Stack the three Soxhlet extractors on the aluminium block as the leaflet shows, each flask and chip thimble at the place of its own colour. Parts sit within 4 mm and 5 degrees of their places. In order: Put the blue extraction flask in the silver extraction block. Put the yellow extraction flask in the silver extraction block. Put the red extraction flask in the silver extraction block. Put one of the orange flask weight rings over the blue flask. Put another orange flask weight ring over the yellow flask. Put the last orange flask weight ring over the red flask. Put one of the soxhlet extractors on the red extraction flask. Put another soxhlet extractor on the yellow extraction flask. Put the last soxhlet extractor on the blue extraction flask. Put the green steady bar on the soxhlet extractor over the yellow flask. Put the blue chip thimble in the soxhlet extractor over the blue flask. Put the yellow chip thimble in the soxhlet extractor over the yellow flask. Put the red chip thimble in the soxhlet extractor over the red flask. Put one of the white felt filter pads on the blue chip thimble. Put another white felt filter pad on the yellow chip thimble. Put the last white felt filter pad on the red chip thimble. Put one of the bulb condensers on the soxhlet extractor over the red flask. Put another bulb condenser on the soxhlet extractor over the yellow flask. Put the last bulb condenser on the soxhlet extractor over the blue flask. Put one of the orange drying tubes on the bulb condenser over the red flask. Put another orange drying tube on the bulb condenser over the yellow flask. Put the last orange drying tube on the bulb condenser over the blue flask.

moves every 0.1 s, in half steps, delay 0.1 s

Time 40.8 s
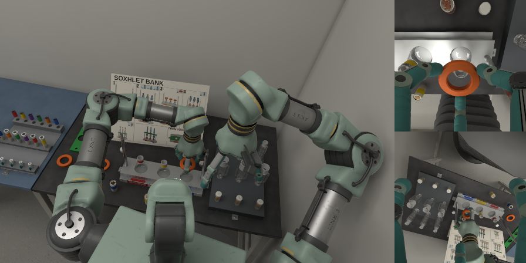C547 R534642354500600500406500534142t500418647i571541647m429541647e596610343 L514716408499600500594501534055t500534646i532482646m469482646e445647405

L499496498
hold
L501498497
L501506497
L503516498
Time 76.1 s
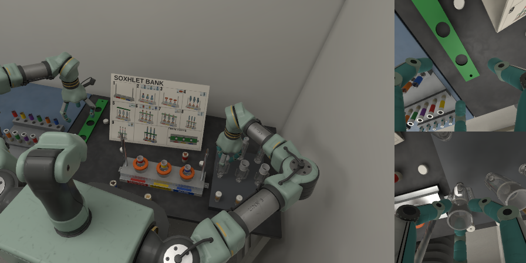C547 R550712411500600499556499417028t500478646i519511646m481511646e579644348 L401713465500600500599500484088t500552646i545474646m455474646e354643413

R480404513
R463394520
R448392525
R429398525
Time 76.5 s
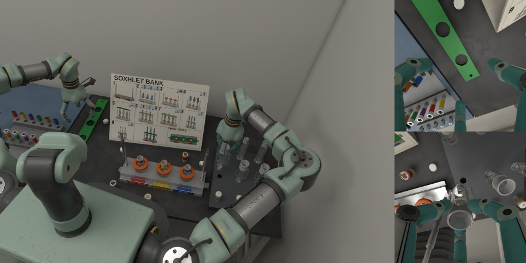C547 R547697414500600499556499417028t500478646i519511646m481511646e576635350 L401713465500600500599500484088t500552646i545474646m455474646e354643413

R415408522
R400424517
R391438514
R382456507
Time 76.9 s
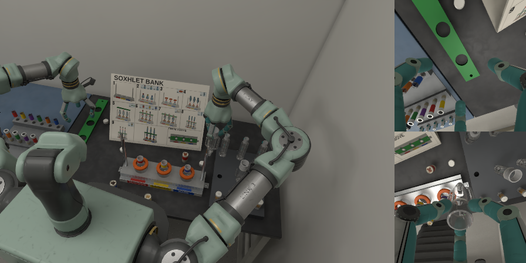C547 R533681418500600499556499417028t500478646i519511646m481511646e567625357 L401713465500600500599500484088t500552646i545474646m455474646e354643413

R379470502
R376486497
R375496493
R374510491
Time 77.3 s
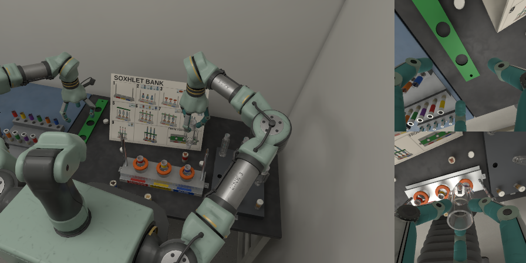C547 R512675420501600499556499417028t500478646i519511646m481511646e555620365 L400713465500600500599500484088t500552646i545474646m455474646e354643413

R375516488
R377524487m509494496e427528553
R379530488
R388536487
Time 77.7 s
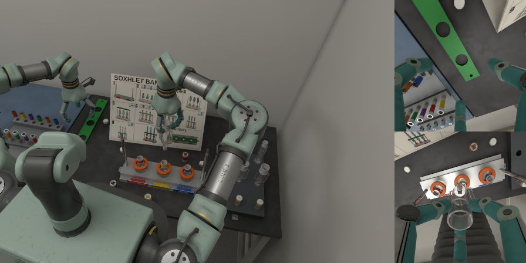C547 R489677419501600499556499417028t500478646i519511646m481511646e543622374 L400713465500600500599500484088t500552646i545474646m455474646e354643413

R401538488
R427536489
R451532490
R477520493
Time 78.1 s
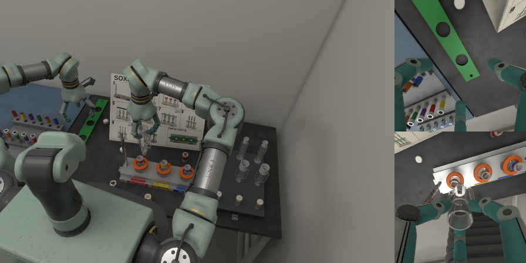C547 R473683417501600499556499417027t500478646i519511646m481510646e531627381 L400713465500600500599500484088t500552646i545474646m455474646e354643413

hold
R501498497501500502500
R501496497
Ri491493495m509495496
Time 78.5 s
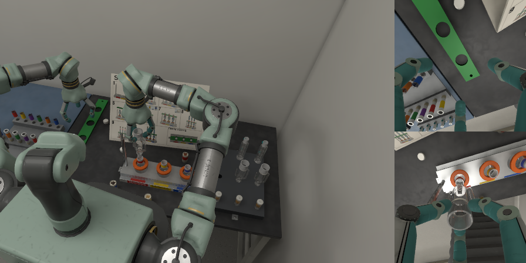C547 R468687417500600500556499417027t500478646i519511646m481510646e529629382 L401713465500600500599500484088t500552646i545474646m455474646e354643413

R501500497
R502508496
R503518498500498500500
R503526498
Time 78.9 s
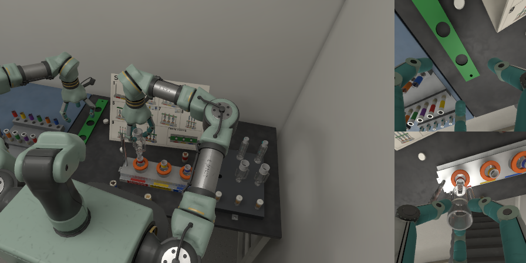C547 R468687417500600500556500417027t500478646i519510646m481510646e529630382 L400713465500600500599500484088t500552646i545474646m455474646e354643413

R503530498
R501534497
R501534497
R501524497
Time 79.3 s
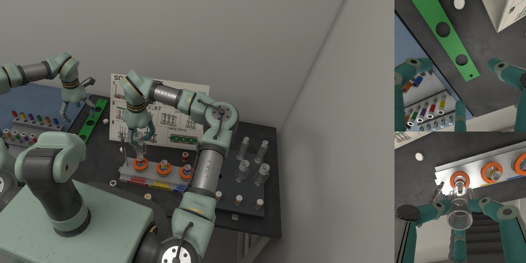C547 R468693417500600500557500418027t500478646i519510646m481510646e530633383 L401713465500600500599500484088t500552646i545474646m455474646e354643413

hold
hold
hold
Rt500504499i495497498m505498499
R502496496t500501500i499500500m501500500
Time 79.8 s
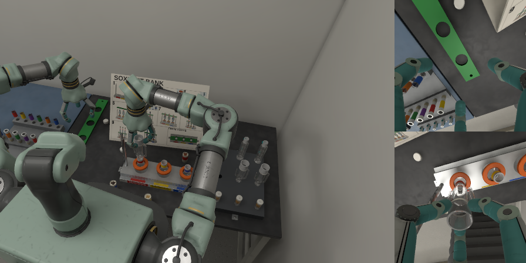C547 R468696417500600500557500418028t500477646i519510646m481511646e530635383 L400713465500600500599500484088t500552646i545474646m455474646e354643413

Rt500498500i501501500m499501500
R502494496t500497500i502501500m498501500
R501482497t500496500i503501500m497502500
R501464497t500494500i506503500m494503500
R501450497t500496500i505503500m495503500
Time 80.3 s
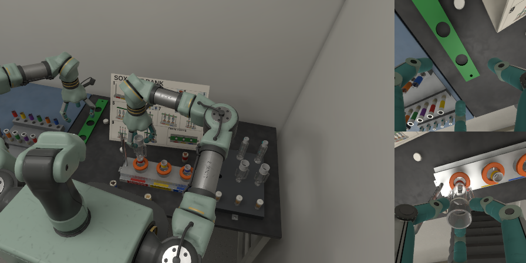C547 R468695417500600500557500418035t500473646i522512646m478512646e530635383 L401713465500600500599500484088t500552646i545474646m455474646e354643413

R504446495t500497500i504503500
R521450492
R543454490500496500500m499501500
R573458485500492500500
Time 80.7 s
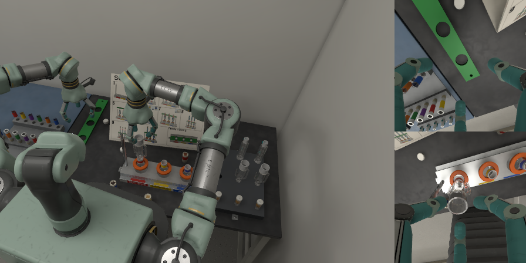C547 R470686416500600500557500418044t500469646i527515646m474515646e530629381 L400713465500600500599500484088t500552646i545474646m455474646e354643413

R599460481500486500500
R616464478500484500500
R625468477500482500500
R627474478500480500500
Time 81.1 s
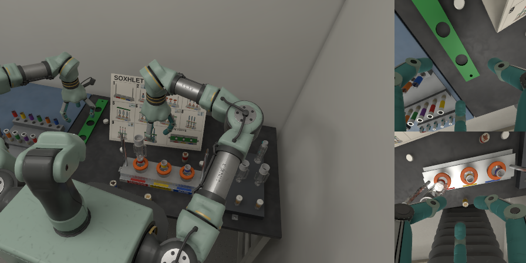C547 R484680414500600500562500422045t500469646i527515646m474515646e543624375 L401713465500600500599500484088t500552646i545474646m455474646e354643413

R629482476500480500500
R630490478500480500500
R629498481500480500500e576508436
R630510483499480498500e571516440
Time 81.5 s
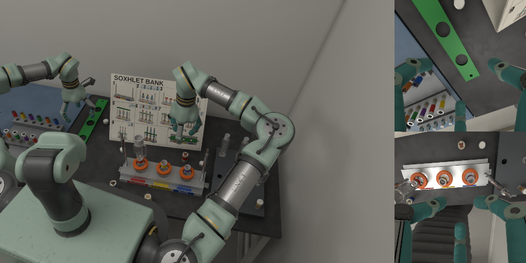C547 R509677410499600500572500431045t500469646i527515646m474515646e559621363 L401713465500600500599500484088t500552646i545474646m455474646e354643413

R627522485499482498500
R626534488499482498500
R623544490500482500500
R621550493500480500500
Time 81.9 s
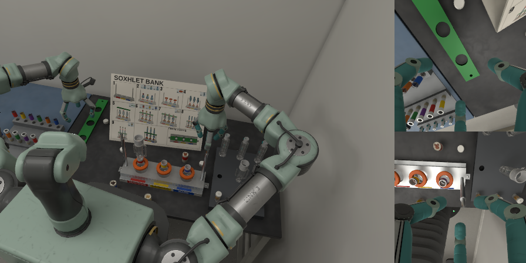C547 R532681408500600499580500439045t500469646i527515646m474515646e571624352 L401713465500600500599500484088t500552646i545474646m455474646e354643413

R619554494502480499500
R617558496502480499500
R614560498502480499500
R607564497500484500500
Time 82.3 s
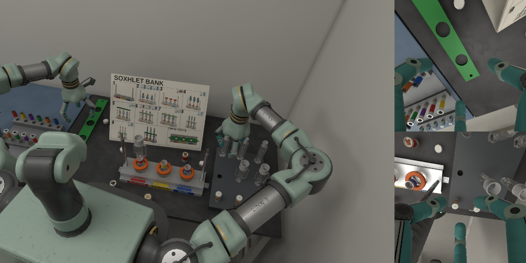C547 R553691408500600500586500450045t500469646i527515646m474515646e579630343 L401713465500600500599500484088t500552646i545474646m455474646e354643413

R592562497500486500500
R566558497
R541548498
R518530498
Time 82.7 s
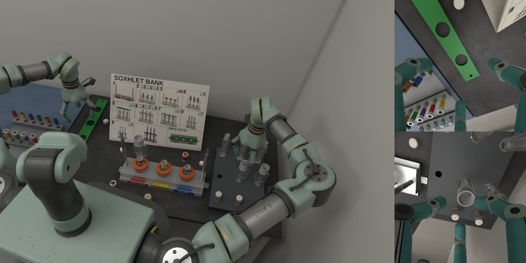C547 R568703408499600499590500456045t500469646i527515646m474515646e583637339 L401713465500600500599500484088t500552646i545474646m455474646e354643413

hold
R501500497
hold
hold
R499508498
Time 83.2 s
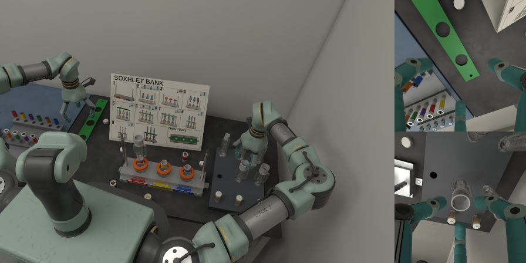C547 R569706408499600499590500456045t500469646i527515646m474515646e583639339 L401713465500600500599500484088t500552646i545474646m455474646e354643413

R501522497
R501538497
R501546497
R499546498
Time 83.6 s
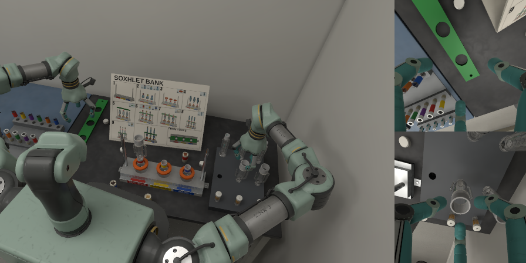C547 R569709408500600499590500456045t500469646i527515646m474515646e584641339 L401713465500600500599500484088t500552646i545474646m455474646e354643413

R499538498
R498522497
hold
hold
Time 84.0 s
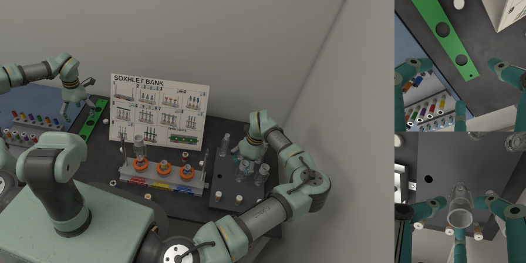C547 R569716408499600499590500456045t500469646i527515646m474515646e584645340 L401713465500600500599500484088t500552646i545474646m455474646e354643413

Rt500503500i497498500m503498500
Rt500511500i490494500m510494500
Rt500511500i490494500m510494500
Rt500505500i495498500m504498500
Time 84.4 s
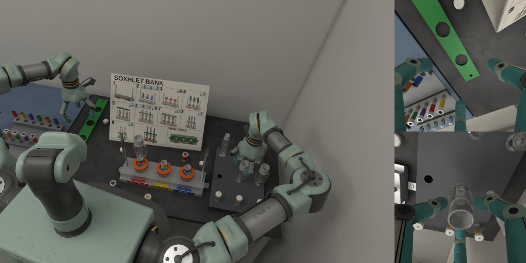C547 R569716408499600499590500456038t500473646i524513647m477513647e584645340 L401713465500600500599500484088t500552646i545474646m455474646e354643413

Rt500502499i495498498m504498498
R501498497t500505497i491495495m508495495
Rt500508496i489493494m511494494
Ri490494495m510495495
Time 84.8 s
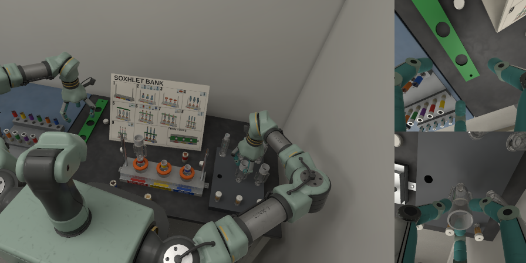C547 R569716408499600499590500456028t500478646i519511647m481511646e584645340 L401713465500600500599500484088t500552646i545474646m455474646e354643413

Rt500507497i491495496
hold
Rm509495496
hold
R499494498
R499480498
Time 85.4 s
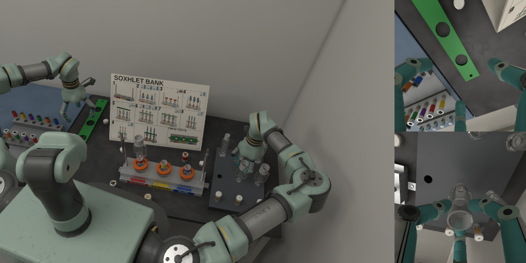C547 R569717408499600499590500456027t500478646i519511646m481510646e584645339 L401713465500600500599500484088t500552646i545474646m455474646e354643413

R499464498
R499452498
R494446499
R479438504
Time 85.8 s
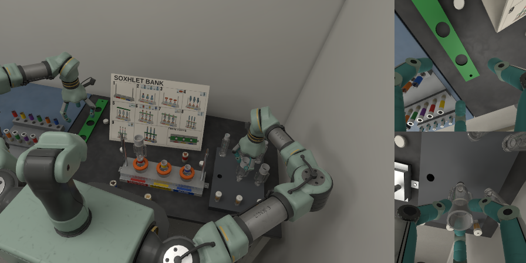C547 R569711408500600499590500456027t500478646i519511646m481510646e584643339 L401713465500600500599500484088t500552646i545474646m455474646e354643413

R458432512
R433426521i491494495
R414422528
R399422530
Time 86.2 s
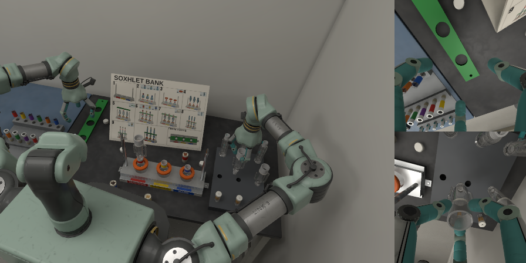C547 R561699411499600500590500456028t500478646i519511646m481510646e581636342 L401713465500600500599500484088t500552646i545474646m455474646e354643413

R394424530500498500500
R390428528
R388434525
R385438520
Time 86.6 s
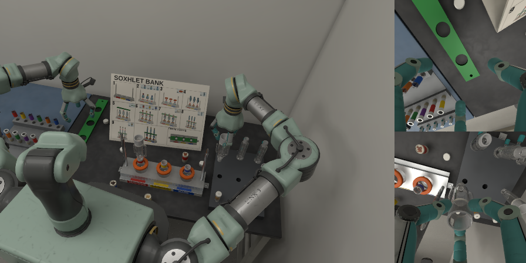C547 R543687416500600500590500457028t500478646i519511646m481510646e573629351 L401713465500600500599500484088t500552646i545474646m455474646e354643413

R382448514
R377460506
R373476496
R373494485
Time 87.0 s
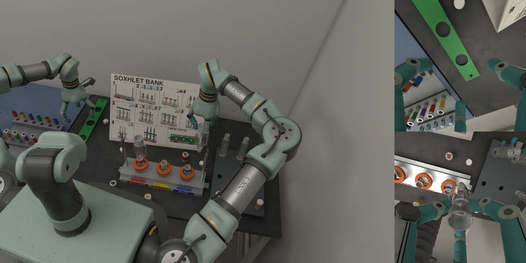C547 R522678419500600499590500457028t500478646i519511646m481510646e563622360 L401713465500600500599500484088t500552646i545474646m455474646e354643413

R378512477
R386528472
R398536469
R424538472
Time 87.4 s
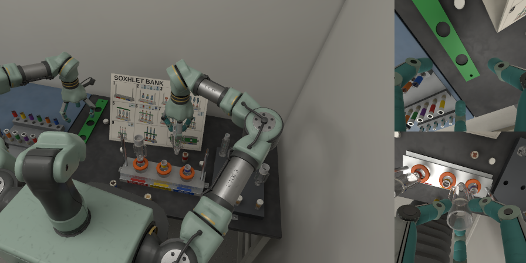C547 R500681416500600500590500457028t500478646i519511646m481510646e553622367 L400713465500600500599500484088t500552646i545474646m455474646e354643413

R450534479
R475522487
Ri492494496
hold
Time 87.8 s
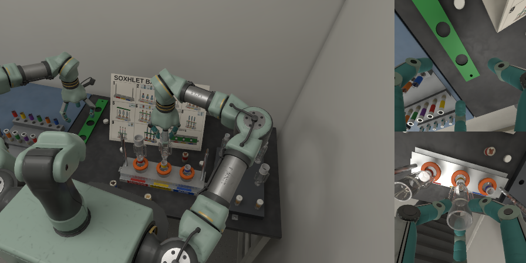C547 R491687413500600500590500457028t500478646i519511646m481510646e549626372 L400713465500600500599500484088t500552646i545474646m455474646e354643413

hold
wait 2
R502498496502500499500
R503498498
hold
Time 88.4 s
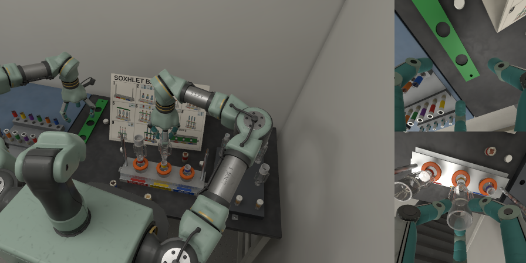C547 R491687413500600500590500457028t500478646i520510646m481510646e549627372 L401713465500600500599500484088t500552646i545474646m455474646e354643413

hold
hold
R500506496
R499516494
R499526494
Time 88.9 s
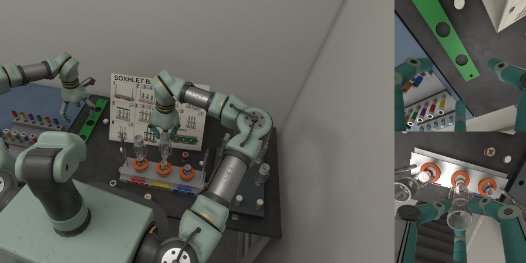C547 R491687413500600500590500457028t500478646i520510646m481510646e549627372 L401713465500600500599500484088t500552646i545474646m455474646e354643413

R500530496
R501534497
R501534497
R502524496
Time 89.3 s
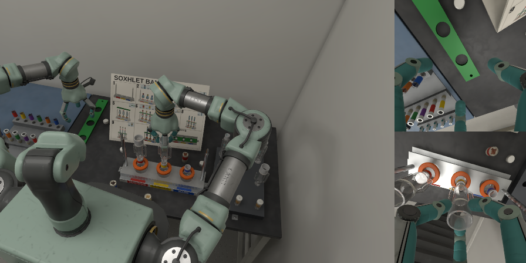C547 R491693413500600500590500457028t500478646i520510646m481510646e549630373 L401713465500600500599500484088t500552646i545474646m455474646e354643413

R502512496t500508497m508495497
hold
hold
hold
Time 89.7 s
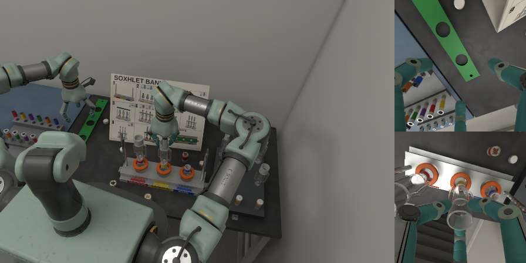C547 R491696413500600500590500457028t500478646i520510646m481510646e550632373 L401713465500600500599500484088t500552646i545474646m455474646e354643413

R501496497t500504498i496497498m504497498
Rt500501500i499500500m501500500
Rt500498500i501501500m499501500
R501492497t500497500i502501500m498501500
R501478497t500496500i503501500m497502500
R501462497t500495500i505503500m494503500
R502450496t500495500m494503500
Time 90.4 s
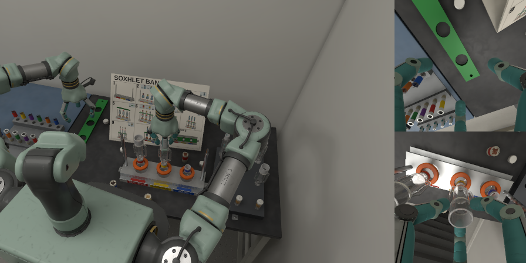C547 R491694413500600500590500457035t500474646i523512646m478512646e550632373 L401713465500600500599500484088t500552646i545474646m455474646e354643413

R507448496i503503500
R525452494
R547458492m499501500
R581464490e548488461
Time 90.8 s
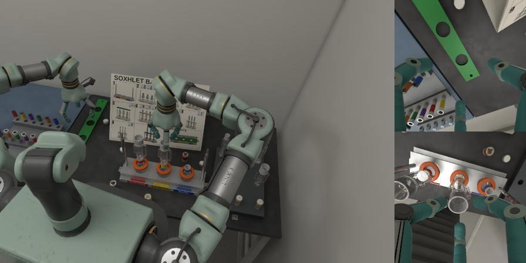C547 R493686413500600500590500457045t500470646i526515646m473515646e550626371 L400713465500600500599500484088t500552646i545474646m455474646e354643413

R606470488
R625476486
R631482484
R634492485
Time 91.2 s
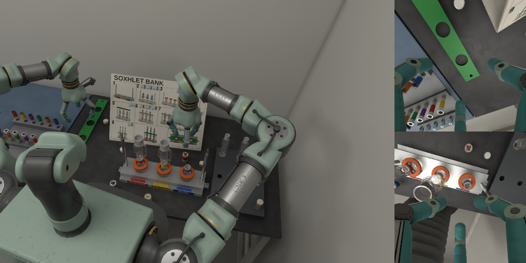C547 R512681411500600500590500457045t500470646i526515646m473515646e560624363 L401713465500600500599500484088t500552646i545474646m455474646e354643413

R633500486
R634516488
R631530487
R629540488
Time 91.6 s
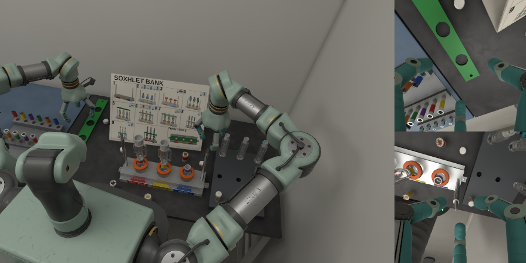C547 R535682409500600500590500457045t500470646i526515646m473515646e572624350 L400713465500600500599500484088t500552646i545474646m455474646e354643413

R628546486
R628548486
R625548486
R625548486
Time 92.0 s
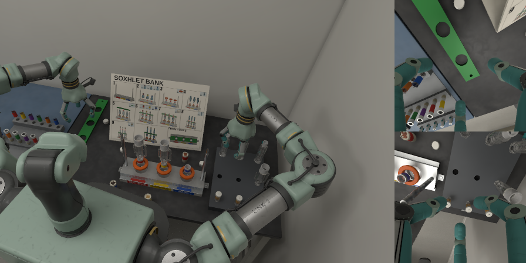C547 R557691407500600500590500457045t500470646i526515646m473515646e580630341 L401713465500600500599500484088t500552646i545474646m455474646e354643413

R624548487
R619548487
R608546487
R585542489
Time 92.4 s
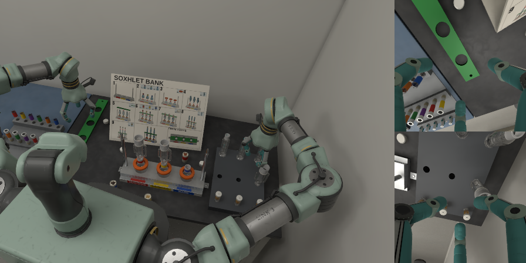C547 R579699405500600500590500457045t500470646i526515646m473515646e584635335 L401713465500600500599500484088t500552646i545474646m455474646e354643413

R559534492
R532520494
hold
hold
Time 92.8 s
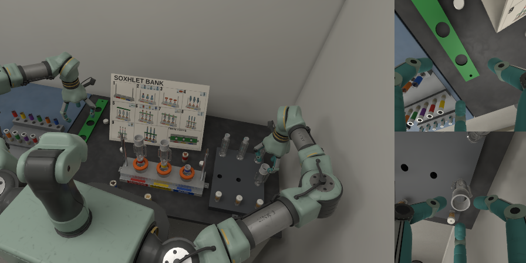C547 R589705404500600500590500457045t500470646i526515646m473515646e586639334 L401713465500600500599500484088t500552646i545474646m455474646e354643413

hold
R498498497500502500500
hold
R499504498
R499516498
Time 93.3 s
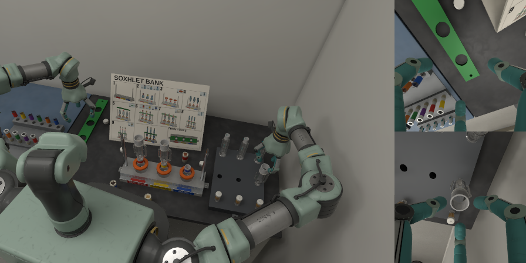C547 R589705404500600500590500456045t500470646i526515646m473515646e586639333 L401713465500600500599500484088t500552646i545474646m455474646e354643413

R499530498
R498542497
R499546498
R498542497
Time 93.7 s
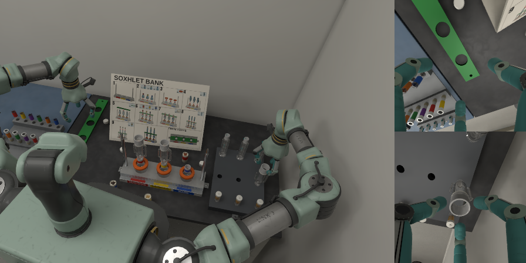C547 R589709404500600500590500456045t500470646i526515646m473515646e586642334 L401713465500600500599500484088t500552646i545474646m455474646e354643413

R499530498
hold
hold
hold
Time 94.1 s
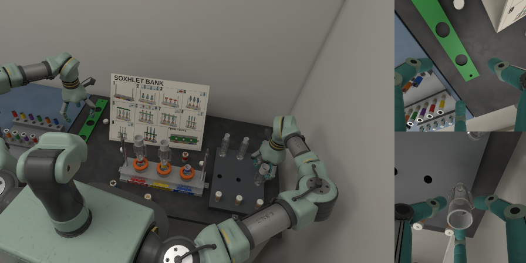C547 R589716404500600500590500456045t500470646i526515646m473515646e586645334 L401713465500600500599500484088t500552646i545474646m455474646e354643413

Rt500507500i494496500m507496500
Rt500511500i490494500m510494500
Rt500511500i490494500m510494500
Rt500501500i498499499m502499499
Rt500503498i495497497m506497497
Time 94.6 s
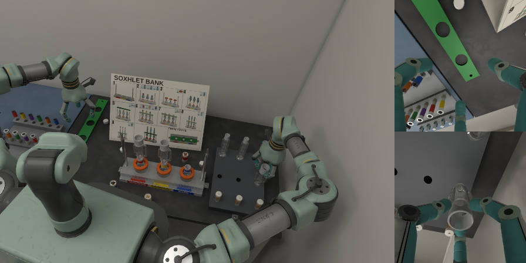C547 R589716404500600500590500456029t500478647i520511647m480511647e586645334 L401713465500600500599500484088t500552646i545474646m455474646e354643413

Rt500507497i490495495m510495495
Rt500508497
Rm509495496
Ri491494496
Rt500506497
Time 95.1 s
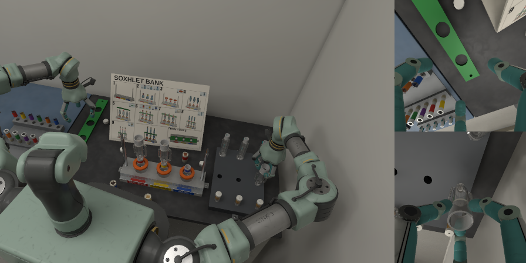C547 R589717404500600500590500456028t500479646i519511646m481511646e586645334 L401713465500600500599500484088t500552646i545474646m455474646e354643413

hold
hold
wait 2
R496498498
hold
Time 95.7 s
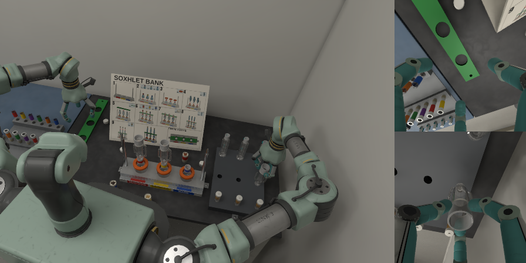C547 R589717404500600500590500456028t500478646i519511646m481511646e586645334 L401713465500600500599500484088t500552646i545474646m455474646e354643413

hold
R499496498
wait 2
R499480498
R499462498
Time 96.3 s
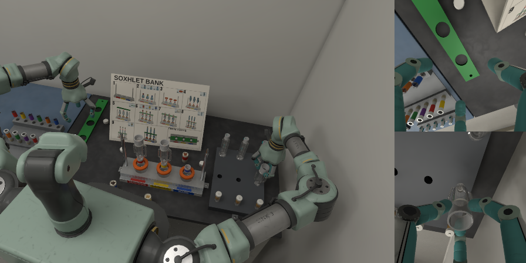C547 R589717404500600500590500456028t500478646i519511646m481511646e586645334 L401713465500600500599500484088t500552646i545474646m455474646e354643413

R496448498
R493444500
R478438506
R458432516
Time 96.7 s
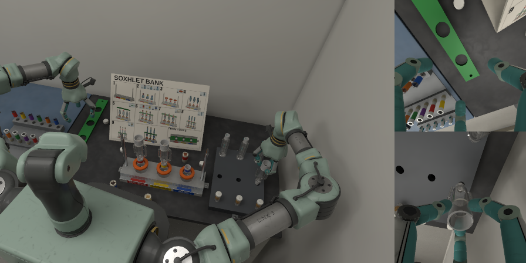C547 R588710404500600500590500456028t500478646i519511646m481511646e586642334 L401713465500600500599500484088t500552646i545474646m455474646e354643413

R430426527
R410424533
R395424539
R388428539
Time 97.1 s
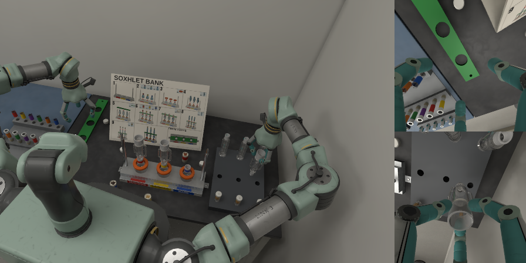C547 R581699408500600500590500456028t500478646i519511646m481511646e583635338 L401713465500600500599500484088t500552646i545474646m455474646e354643413

R384436537
R380442534i491495496m508494496
R378450531
R375456526
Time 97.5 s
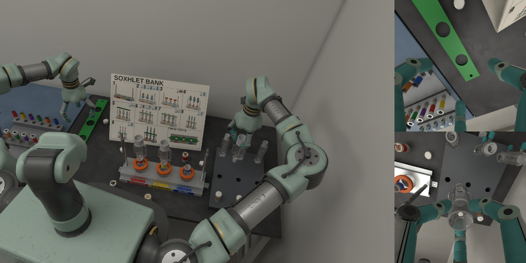C547 R558686416500600500590500456028t500478646i519511646m481511646e576628347 L401713465500600500599500484088t500552646i545474646m455474646e354643413

R371466516
R371474505
R379486488
R392498470
